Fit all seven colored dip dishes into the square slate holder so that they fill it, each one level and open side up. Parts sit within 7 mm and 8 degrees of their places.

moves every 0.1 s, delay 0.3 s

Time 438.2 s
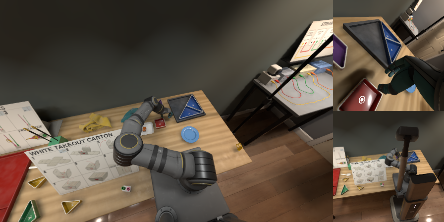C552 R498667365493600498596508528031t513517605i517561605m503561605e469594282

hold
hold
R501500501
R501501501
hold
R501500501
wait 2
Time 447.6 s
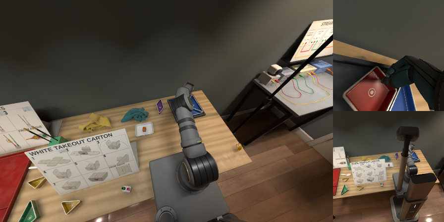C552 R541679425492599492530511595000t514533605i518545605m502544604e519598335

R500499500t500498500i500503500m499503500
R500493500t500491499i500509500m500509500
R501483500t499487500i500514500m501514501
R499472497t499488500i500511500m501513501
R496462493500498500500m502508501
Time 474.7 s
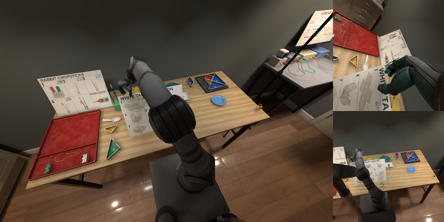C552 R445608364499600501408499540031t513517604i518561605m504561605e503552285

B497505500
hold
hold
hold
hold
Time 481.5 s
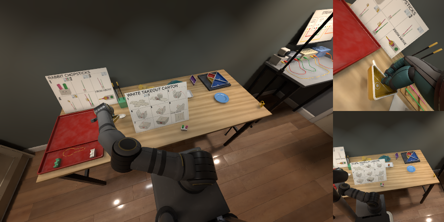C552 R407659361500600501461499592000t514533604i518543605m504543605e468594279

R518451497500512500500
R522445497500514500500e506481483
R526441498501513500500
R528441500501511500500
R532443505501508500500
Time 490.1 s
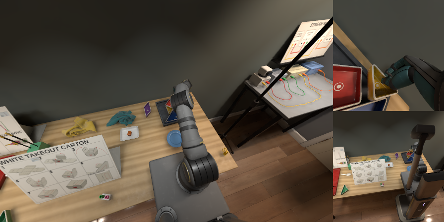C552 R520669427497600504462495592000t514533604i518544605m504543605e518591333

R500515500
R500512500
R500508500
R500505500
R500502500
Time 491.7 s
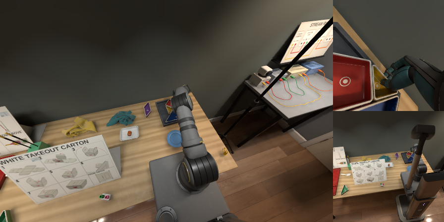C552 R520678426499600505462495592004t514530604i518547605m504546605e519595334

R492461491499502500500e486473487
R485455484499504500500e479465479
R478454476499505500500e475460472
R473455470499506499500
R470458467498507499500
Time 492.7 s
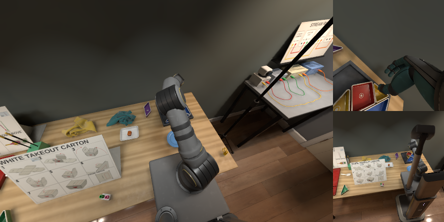C552 R503644408499600504475496597031t513517604i518561605m503561605e503566311

R467461465499508500500e477492453
R468461465499509500500e479496454
R467461465498509500500
R467461466498508499500
R468462466498508499500
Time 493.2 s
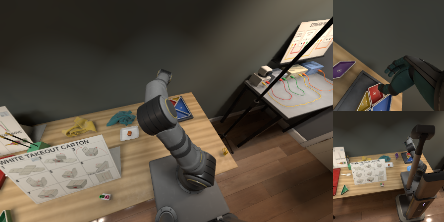C552 R488626391500600502488498599031t513517604i518561605m503561605e494560289

R472467470499507499500
R478473476499506500500
R487484487
R495493495
hold
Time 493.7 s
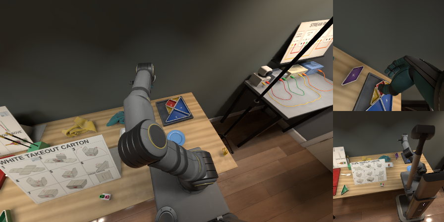C552 R474609376500600500500500600031t513517604i518561605m503561605e488561273

hold
hold
hold
R501500502
hold
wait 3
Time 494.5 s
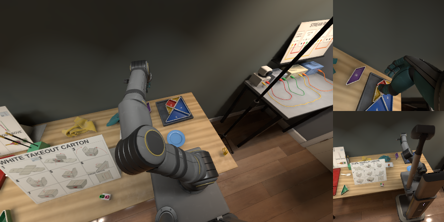C552 R472608375500600499501501600031t513517604i518561605m503561605e488561272

B498503500
B496509500
B492516500
B489523500
B486529500
B483535500
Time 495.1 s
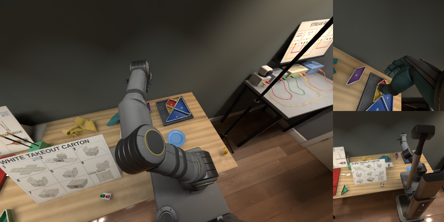C552 R472608375500600499501501600031t513517604i518561605m503561605e486562271

B480540500
B478546501
B475550501
B473554500
B472558500
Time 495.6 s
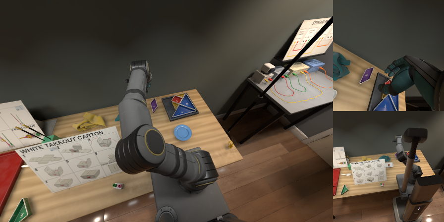C552 R472608375500600499501501600031t513517604i518561605m503561605e485561270

B470561500
B469563500
B469564500
B468565501
B468565501
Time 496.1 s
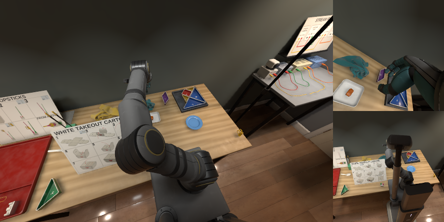C552 R472608375500600499501501600031t513517604i518561605m503561605e485561269

B468565500
B469564500
B470561500
B471558500
B473555501
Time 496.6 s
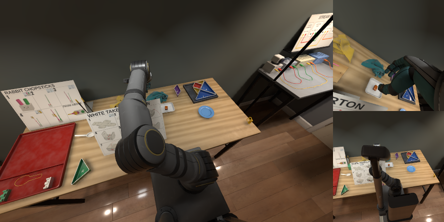C552 R472608375500600500501500600031t513517604i518561605m503561605e485561269

B475552501
B477547500
B479542500
B482536500
B486530500
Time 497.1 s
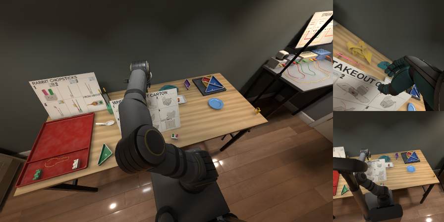C552 R473608375500600500501500600031t513517604i518561605m503561605e486561270

B489524500
R502500502 B491518500
B494511500
hold
hold
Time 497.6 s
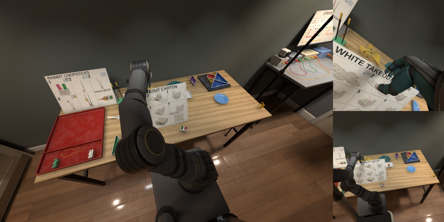C552 R473608375500600500501500600031t513517604i518561605m503561605e487561271

hold
hold
hold
hold
hold
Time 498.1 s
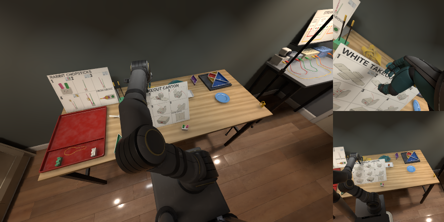C552 R473608375500600499501501600031t513517604i518561605m503561605e488561272

R494509493500503500500
R485519485499507500500
R476530475499511500500
R471537470499514500500
R468541467499515500500
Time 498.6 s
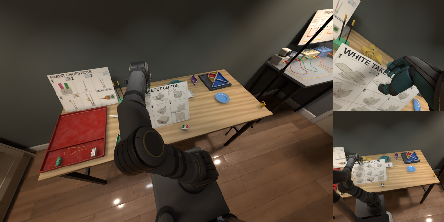C552 R470611372500600499505501600031t513517604i518561605m503561605e485563269

R468542467499515500500
R468541467499515501500
R468541466498515501500
R468541466498515501500
R469542467498515500500e488537487
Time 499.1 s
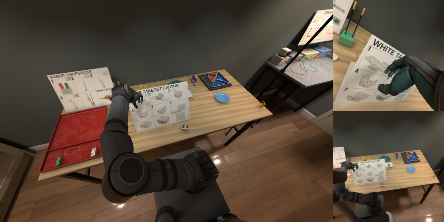C552 R455630357500600498528502596031t513517604i518561605m503561605e476578258

R468542467499515501500
R468542467499515501500
R469542467499515501500
R471542469498515501500
R476539475498512501500
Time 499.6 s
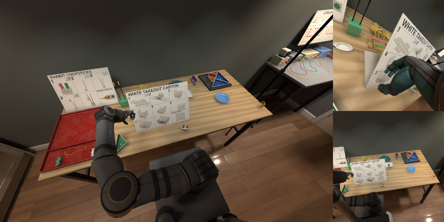C552 R440650341498600497551504586031t513517604i518561605m503561605e471595252

R483533483499508501500
R491520491500504501500
hold
R500501500
hold
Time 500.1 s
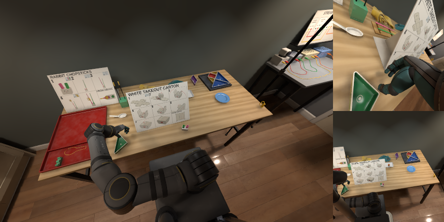C552 R429667330497600496565505576031t513517604i518561605m503561605e469605253

hold
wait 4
R499511499499501500500t500504500i500496500m500495500
R499523498e498515503
R499529498
R500526499t500503500i500496500m500495500
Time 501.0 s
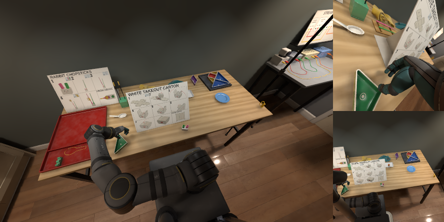C552 R429668329496600496566506575029t513518604i518560605m503560605e468605254

R500520500t500503500i500496500
R501515500i500496500m500495500
R501509500t500503500i500496500m500495500
Rt500503500i500496500m500495500
Rt500503500i500496500m500495500
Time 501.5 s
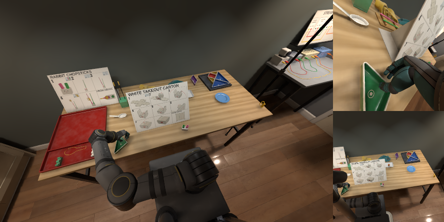C552 R429680328496600495566506575017t513523604i518553605m503553605e468612255

Rt500503500i500496500m500495500
Rt500503500i500496500m500495500
Rt500504500i500495500m500495500
Ri500495500m500500499
Rt500504501i499495500m500501500
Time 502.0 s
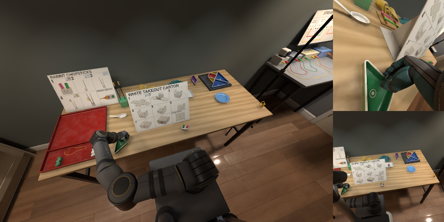C552 R429681328496600495566506575007t513527604i518548605m503546606e468612255

Rt499500500i499498500m500499500
Rt501512496i499492496m500494498
Rt503524488i499484491m501490495
Rt504532482i498481488m501489493
Rm501490494
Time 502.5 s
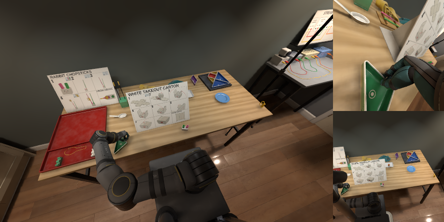C552 R429681328496600495566506575000t513530605i517542605m503543605e468612255

Rt505529483
hold
Rt505529484
hold
Rt504529484
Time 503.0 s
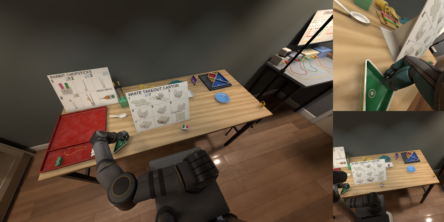C552 R429681328496600495566506575000t514532603i518542605m502541604e468612255

Rt503529484
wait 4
R501492501
R501484501
R500469501
R500458501
R501452501e502479497
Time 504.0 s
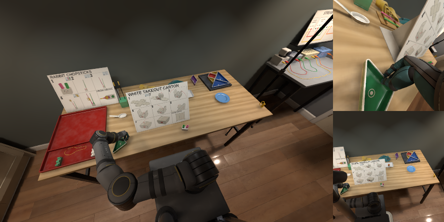C552 R429679328496600495566506575000t514532603i518542605m502541604e468611254

R501454501e502483498
R501469501e501489500
hold
hold
hold
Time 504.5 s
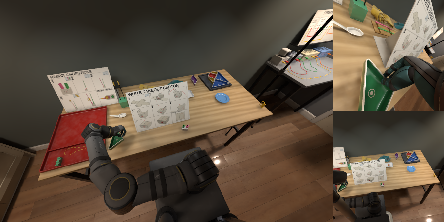C552 R428660329496600495566506575000t514532603i518542605m502541604e469602253

hold
hold
hold
R500500500
hold
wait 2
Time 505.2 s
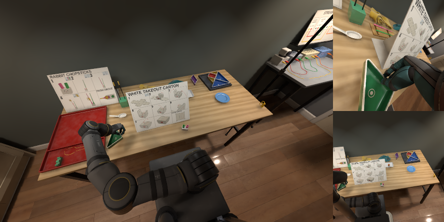C552 R429658329496600495566506575000t514532603i518542605m502541604e469602253

R506488507500496500500
R512476514500490500500
R518463521499484500500
R522457525499480500500
R524453528500479500500
R524452529500478501500e511467502
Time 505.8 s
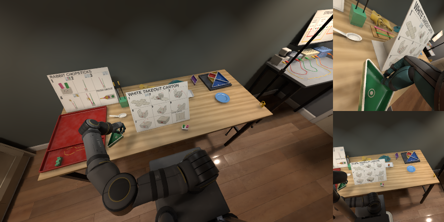C552 R431653332497600495560506580000t514532603i518542605m502541604e471596252

R524453529500478501500e513466505
R524453529500478500500
R524453529500478500500
R524452529500478500500
R524452529500478501500
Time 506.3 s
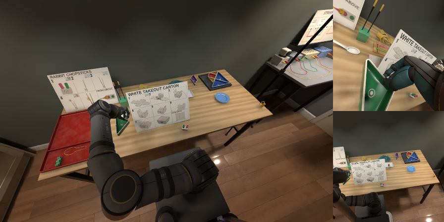C552 R442632345498600493528507596000t514532603i518542605m502541604e476580254

R523454528500479500500
R520460525500481500500
R516468520500485500500
R510480512500491501500
R505491505
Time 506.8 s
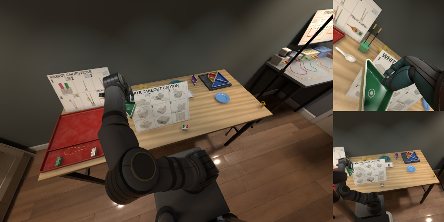C552 R452609358500600493493507600000t514532603i518542605m502541604e487563264

R502498501500499500500
hold
hold
B501499500
B503494500
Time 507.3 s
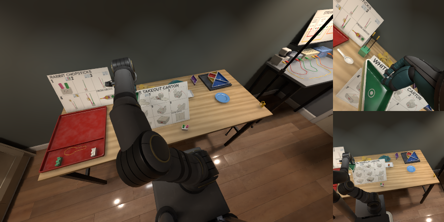C552 R455603362501600493482507598000t514532603i518542605m502541604e491559267

B506487500
B509481500
B512474500
B515468500
B518462501
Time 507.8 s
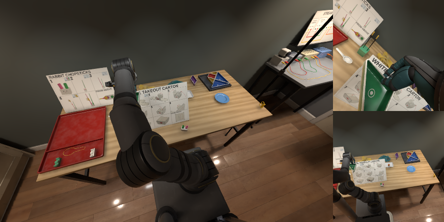C552 R456603362501600493482507598000t514532603i518542605m502541604e492559268

B521457501
B523452500
B525447500
B527443501
B529440501
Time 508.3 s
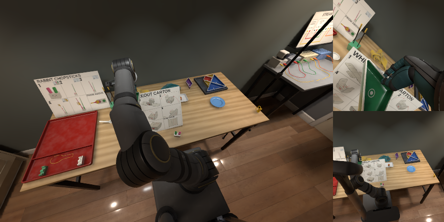C552 R456603362501600493482507598000t514532603i518542605m502541604e493559269

B530438500
B531436500
B531435501
B531434501
B531435500
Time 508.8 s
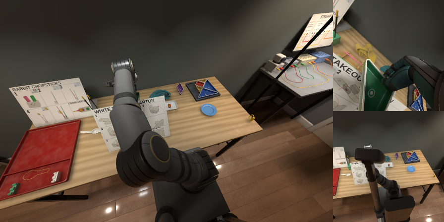C552 R456603362501600493482507598000t514532603i518542605m502541604e494559269

B531436500
B530437501
B529439501
R501499500 B528442500
B526446500
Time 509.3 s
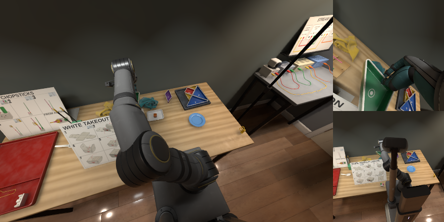C552 R455603362501600493482507598000t514532603i518542605m502541604e493559269

B524450500
B522455501
B519461501
B516466500
B513472500
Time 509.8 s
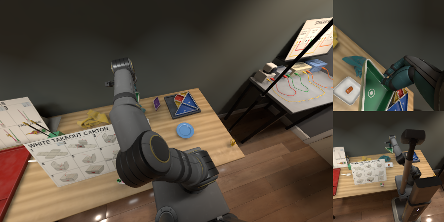C552 R455603362501600493482507598000t514532603i518542605m502541604e492559268

B510478500
B507485500
B504492500
B505498500
B516500500
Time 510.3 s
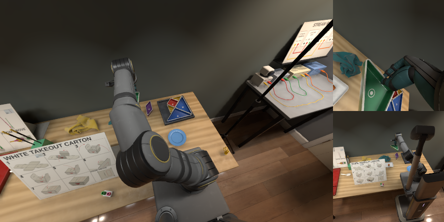C552 R455603362501600493482507598000t514532603i518542605m502541604e491559267

B530500500
B538500500
B535500500
B522500500
hold
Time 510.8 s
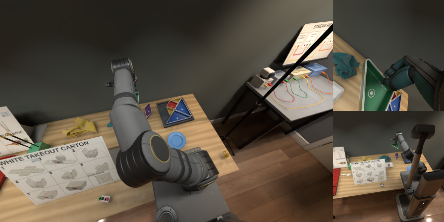C552 R455603362501600493482507598000t514532603i518542605m502541604e490559270

hold
hold
hold
hold
hold
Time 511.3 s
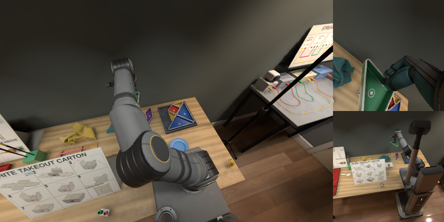C552 R455603362501600493482507598000t514532603i518542605m502541604e490559267

hold
R505506504500494500500
R509512507500488500500
R513518511500483500500
R514521512499480500500
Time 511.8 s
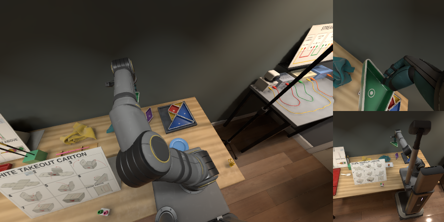C552 R456604362501600493480507598000t514532603i518542605m502541604e491559267

R515523513499478501500
R515523513500478501500
R515522513500478501500
R515522512500478500500
R515523513500477500500
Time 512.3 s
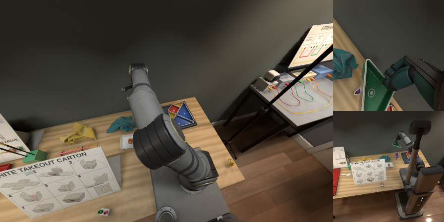C552 R462614367503600493450507586000t514532603i518542605m502541604e500553276

R515523513500477501500
R515523513500478501500
R515523513500478500500e495511527
R515523512500478500500e493514528
R514523512500477500500
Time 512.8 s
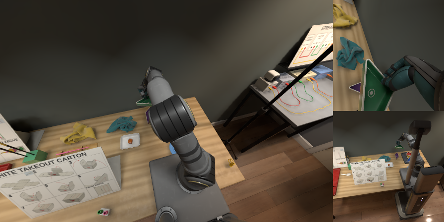C552 R468625373505600495422507562000t514532603i518542605m502541604e504553289

R515523512500478500500
R515524513500478500500
R515524513499478500500
R515523513499478500500
R515523512500478500500
